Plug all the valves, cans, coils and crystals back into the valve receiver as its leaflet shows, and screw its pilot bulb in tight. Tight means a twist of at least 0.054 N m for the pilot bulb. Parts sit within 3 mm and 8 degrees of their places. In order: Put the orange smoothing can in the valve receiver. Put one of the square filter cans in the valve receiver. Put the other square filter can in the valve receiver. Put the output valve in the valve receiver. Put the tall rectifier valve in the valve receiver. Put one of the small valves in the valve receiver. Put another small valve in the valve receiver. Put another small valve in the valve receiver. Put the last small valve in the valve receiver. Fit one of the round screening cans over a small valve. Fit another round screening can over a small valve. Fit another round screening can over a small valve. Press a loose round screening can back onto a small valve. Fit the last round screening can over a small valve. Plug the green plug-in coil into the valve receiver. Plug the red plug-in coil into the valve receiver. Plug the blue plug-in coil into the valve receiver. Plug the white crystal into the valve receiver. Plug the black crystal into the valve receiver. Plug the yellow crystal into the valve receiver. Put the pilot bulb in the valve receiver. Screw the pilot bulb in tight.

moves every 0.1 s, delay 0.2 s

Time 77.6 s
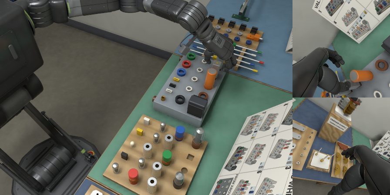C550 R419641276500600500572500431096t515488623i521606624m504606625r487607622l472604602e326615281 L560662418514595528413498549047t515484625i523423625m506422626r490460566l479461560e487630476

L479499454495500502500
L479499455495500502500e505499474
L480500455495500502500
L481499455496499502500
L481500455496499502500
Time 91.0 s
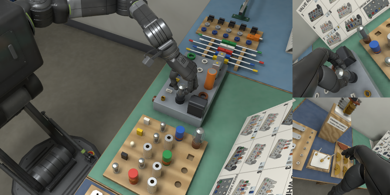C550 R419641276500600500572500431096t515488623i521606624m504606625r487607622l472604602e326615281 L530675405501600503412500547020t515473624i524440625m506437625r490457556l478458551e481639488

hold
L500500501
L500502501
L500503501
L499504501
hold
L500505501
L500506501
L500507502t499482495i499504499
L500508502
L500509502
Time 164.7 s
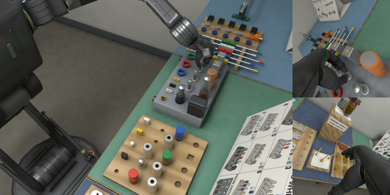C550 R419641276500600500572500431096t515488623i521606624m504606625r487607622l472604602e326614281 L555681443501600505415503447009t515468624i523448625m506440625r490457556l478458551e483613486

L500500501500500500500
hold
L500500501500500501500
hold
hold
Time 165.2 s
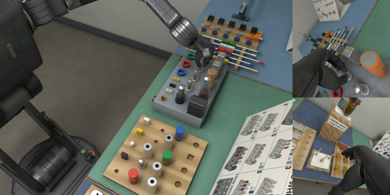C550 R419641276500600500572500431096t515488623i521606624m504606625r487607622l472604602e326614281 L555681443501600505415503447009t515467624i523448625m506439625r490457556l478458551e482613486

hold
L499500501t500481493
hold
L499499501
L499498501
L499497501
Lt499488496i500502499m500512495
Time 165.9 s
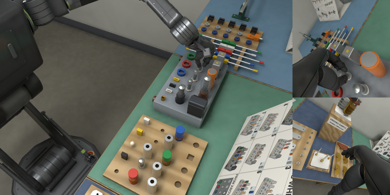C550 R419641276500600500572500431096t515488623i521606624m504606625r487607622l472604602e326614281 L555681443500600505415503447009t515467624i523448625m506439625r490457556l478458551e482613486

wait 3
Lt499485495i499503499m499513494
Lt499483494m499514493
Lt499480493i498505498m499515492
hold
Lt500480493
Li499505498m500516493
hold
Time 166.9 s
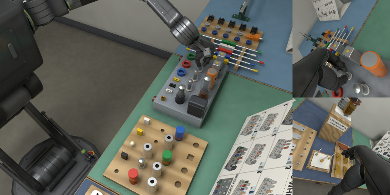C550 R419641276500600500572500431096t515488623i521606624m504606625r487607622l472604602e326614281 L555681444500600505415503447009t515468624i524448625m506439626r490457556l478458551e482613486

Lt500490497i499503499m500508497
Lt499500500i499500500m499500500
Lt500501500i500499500m499499500
Lt500501500i500498500m500498500
Lt500502500i500498500m500498499
Lt500502500i500497500m500498499
Lt500508500i500487500m500493499r500502504l500502503
Lt500506500i500482500m501494500l500501503
Lt500503500i500486500m501496500r500502507l501502506
Li500495500r500500504l500500504
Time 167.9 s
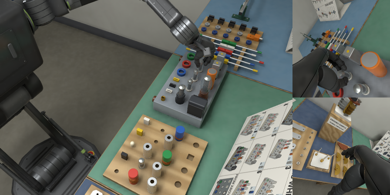C550 R419641276500600500572500431096t515488623i521606624m504606625r487607622l472604602e326614281 L555680443500600505415503447027t515476624i524436625m505432625r490458559l478459553e482613486

Lr500500504
Lr500500502l500500502
L499497500r500500502
L499494500r500501502l501501503
L499489501l501501502
L499485501
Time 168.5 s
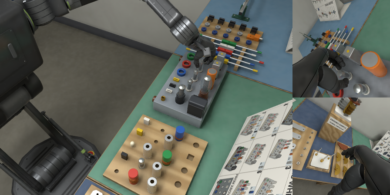C550 R419641276500600500572500431096t515488623i521606624m504606625r487607622l472604602e326614281 L554680443500600505415503447030t515475624i523430625m506431625r490459564l478460558e482613486

L499481501r500500501
L499477501
L499475500
L499475500
L499476499
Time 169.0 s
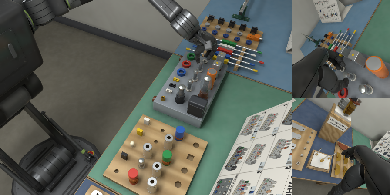C550 R419641276500600500572500431096t515488623i521606624m504606625r487607622l472604602e326614281 L554672444500600505415503447030t515475624i523430625m506431625r490460566l479461560e481611487

L499480500e499491499
L499486499
L499493500
hold
hold
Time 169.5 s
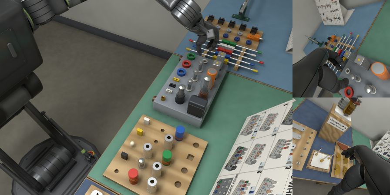C550 R419641276500600500572500431096t515488623i521606624m504606625r487607622l472604602e326614281 L554663443500600505415503447030t515475624i523430625m506431625r490460566l479461560e481607487

hold
Lt500501501i500498501m500501500
Lt500509502i499489503m500508496
Lt500522502i496479502m499519479
Lt501529500i494471499m500524460
Lt501528497i493475496m500516458
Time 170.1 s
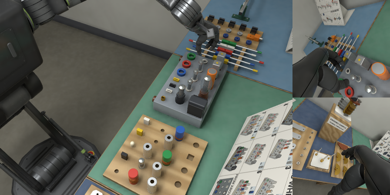C550 R419641276500600500572500431096t515488623i521606624m504606625r487607622l472604602e326614281 L554663443500600505415503447039t514484626i522420628m506440619r490460566l479461560e481607487

Lm501506475
Lm501502491
Lm500500495
hold
hold
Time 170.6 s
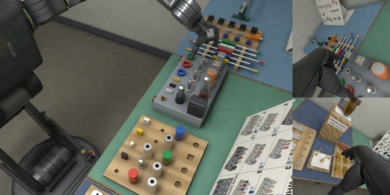C550 R419641276500600500572500431096t515488623i521606624m504606625r487607622l472604602e326614281 L554663443500600505415503447069t515512623i516397625m506457578r490460566l479461560e481607487

Lm500500499
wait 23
L496498494501502500500t500490501i500506500
L493498488501505500500t500485501i500511500
L490498482502508500500t500485501i500512501
L487499479502509500500t499488500i499512500
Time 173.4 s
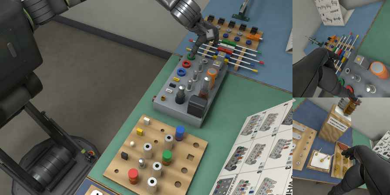C550 R419641276500600500572500431096t515488623i521606624m504606625r487607622l472604602e326614281 L553663441500600506414503449059t515503624i516404625m506456574r490460566l479461560e481607487

L484499475502510500500t499487500i499513500
L481499472503511500500t500486500i500511500e501494493
L479498467503513500500t500488500i500511500
L478498464503514500500t500490500i500512500
L478498463503515500500t500492500i500505500
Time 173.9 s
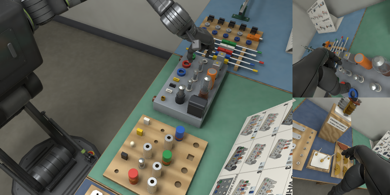C550 R419641276500600500572500431096t515488623i521606624m504606625r487607622l472604602e326615281 L545663429502599510406505466030t515484624i515421626m506456574r490460566l479461560e482606484

L477500463504515500500t500498500i500506500
L477500463504515500500t500497500i500503500e504492482
L476499463503515500500t501497499i501507499r500500499l500500499e504491481
L477498463503515500500t500499500i500501500r500501500l500500499e503492481
L476498463503515500500t500499500r500501500l500500499e503494479
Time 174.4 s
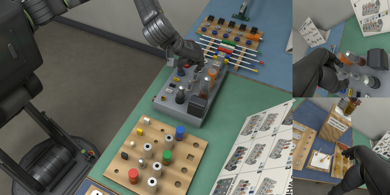C550 R419641276500600500572500431096t515488623i521606624m504606625r487607622l472604602e326614281 L535662411505599515401507491018t515476624i515431625m506456574r490460566l479461560e484603476

L477498463503515500500r500500501l500500501e503495478
L477497464503515500500r500499500l500500501e503494478
L477499464503515500500e503494476
L477501464503515500500e502495474
L476500464503515500500
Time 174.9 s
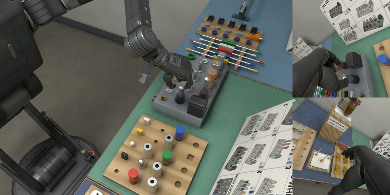C550 R419641276500600500572500431096t515488623i521606624m504606625r487607622l472604602e326614281 L524662393510598519402507517017t515475624i515430626m506456574r490460566l479461560e485600465

L476498464503515500500
L476497464503515500500
L477498464503514500500
L476498464503515500500e497495470
L477498464504515500500e496494471
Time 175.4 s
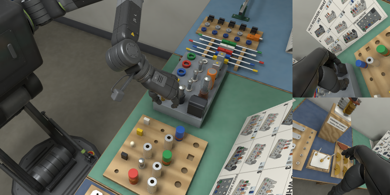C550 R419641275500600500572500431096t515488623i521606624m504606625r487607622l472604602e326614281 L513662375515596522409505541017t515475624i515430626m506456574r490460566l479461560e486598452

L478498465503515500500e495495471
L479499466503515500500
L481499470503515499500
L483499474503515499500
L486500479503513500500
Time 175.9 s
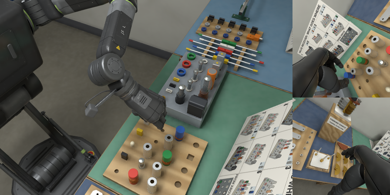C550 R419641275500600500572500431096t515488623i521606624m504606625r487607622l472604602e326614281 L503661358521595524422502563017t515475624i515430626m506456574r490460566l479461560e483597438

L488504483502511500500
L488513483501507500500
L489523482
L492529487e498513481
L496530494e500513488
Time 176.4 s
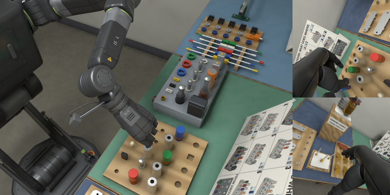C550 R419641276500600500572500431096t515488623i521606624m504606625r487607622l472604602e326614281 L497666347525594523433500574017t515475624i515430626m506456574r490460566l479461560e482600430

L499526500e502512495
L500522502e502512496
L500517502
L499513502
L499505501
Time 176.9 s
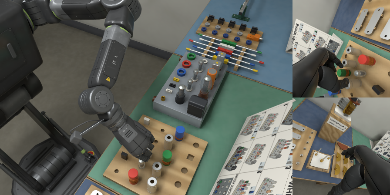C550 R419641276500600500572500431096t515488623i521606624m504606625r487607622l472604602e326615281 L496679346525594523433500574017t515475624i515430626m506456574r490460566l479461560e483606426

hold
hold
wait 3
L501499502
hold
hold
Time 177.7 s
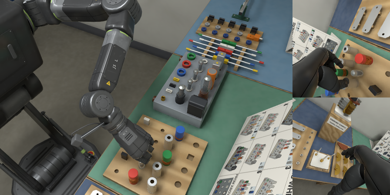C550 R419641275500600500572500431096t515488623i521606624m504606625r487607622l472604602e326614281 L496681346525594523433500574017t515475624i515430626m506456574r490460566l479461560e483607426

hold
L499503502
L499508501
L499514501
L499517501
L499519501
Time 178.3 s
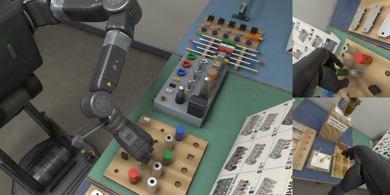C550 R419641275500600500572500431096t515488623i521606624m504606625r487607622l472604602e326614281 L496683346525594523433500574017t515475624i515430626m506456574r490460566l479461560e483609425

L499518500
L498515500e499508494
L498512500e499505496
L499507501e499502497
hold
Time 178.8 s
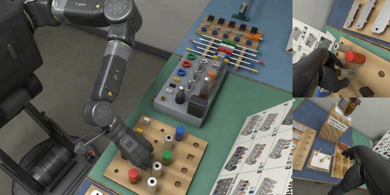C550 R419641275500600500572500431096t515488623i521606624m504606625r487607622l472604602e326614281 L495692345525594523433500574017t515475624i515430626m506456574r490460566l479461560e483613423

hold
L499498501
hold
Lt500495500i500506500
hold
Lt500495500i500506500
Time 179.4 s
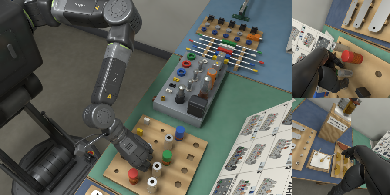C550 R419641275500600500572500431096t515488623i521606624m504606625r487607622l472604602e326614281 L495693345525594523433500574016t515475624i515431626m506456574r490460566l479461560e483614423

Lt500496500i500507500
Lt500496500i500506500
Lt500500499i500503499
Lt501491497i502510496m500500499r500500499l500500499
Lt501483494i503517493m500500497r500500497l501500497
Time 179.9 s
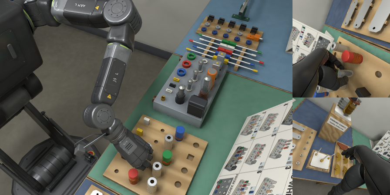C550 R419641275500600500572500431096t515488623i521606624m504606625r487607622l472604602e326614281 L495693345525594523433500574008t515470625i515438626m506456574r490460566l479461560e483614423

Lt502476492i504521491
Lm500500497r500500497
Lm500500497r500500497l501500497
Lm500500497
Lt502485495i501514495m500500497r500500497
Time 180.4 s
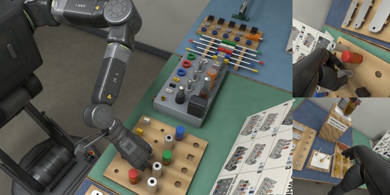C550 R419641275500600500572500431096t515488623i521606624m504606625r487607622l472604602e326614281 L495693345525594523433500574006t515469624i517440625m506456571r490460562l479461556e483614423

Lt502491497i500509497m500500497r500500497l500500498
Lm500500497l500500498
Lm500500497r500499497l500500498
L500496501i500509497m500500497l500499498
L501493502
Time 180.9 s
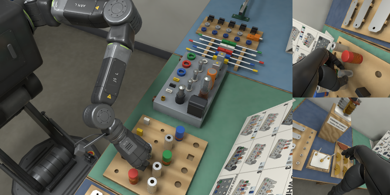C550 R419641275500600500572500431096t515488623i521606624m504606625r487607622l472604602e326614281 L495693345525594523433500574007t516469624i516439625m506456566r490460558l479461553e483614423

L500488502m500499498r499499499
L500486501
L500481501r499499499l500499499
L500478501
L500474501
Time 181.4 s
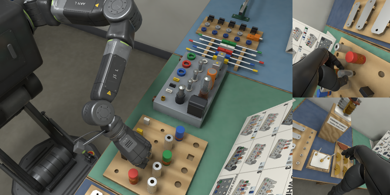C550 R419641275500600500572500431096t515488623i521606624m504606625r487607622l472604602e326614281 L495688345525594523433500574007t516469624i515439625m506455563r490458557l479460551e483611424

L500471500
L500467501e497481504
L499464502e496478505
L500460503e496477507
L501459505e496480509
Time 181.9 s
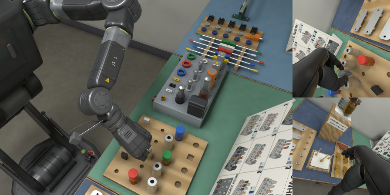C550 R419641275500600500572500431096t515488623i521606624m504606625r487607622l472604602e326614281 L495674345526594523433500574007t516469624i515439625m506455563r490458556l478459551e482603426

L507459513e499480518
L513467525e502485528
L520476536e506490538
L524489542e507498542
L525495544t500491498r500499500l500499500e507501544
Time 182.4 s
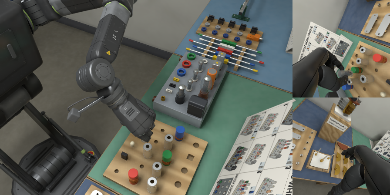C550 R419641275500600500572500431096t515488623i521606624m504606625r487607622l472604602e326615281 L500657353525594523433500574007t516469624i515439625m506455563r490458556l478459551e483595437

L525499544e505503544
L524499544e503504544
L524501543e501506543
L525500544e499508544
L526499546e497509544
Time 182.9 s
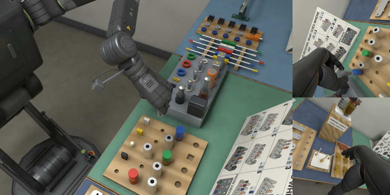C550 R419641275500600500572500431096t515488623i521606624m504606625r487607622l472604602e326614281 L512657374525594523433500574007t516469624i515439625m506455563r490457556l478458551e485596459

L525499546e495509543
L524499545e493509541
L523499543e492510537
L524500542e491511535
L525499543e489512534
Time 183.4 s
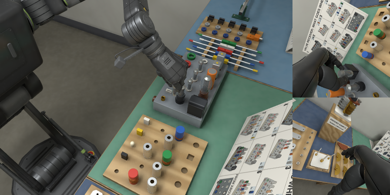C550 R419641276500600500572500431096t515488623i521606624m504606625r487607622l472604602e326614281 L524657396525594523433500574007t516469624i515439625m506455563r490457556l478458551e482601480

L525500544e488512532
L526499544e488513530
L526498544e488511527
L525499543e489511524
L524500543t500490497i502511497e489511521
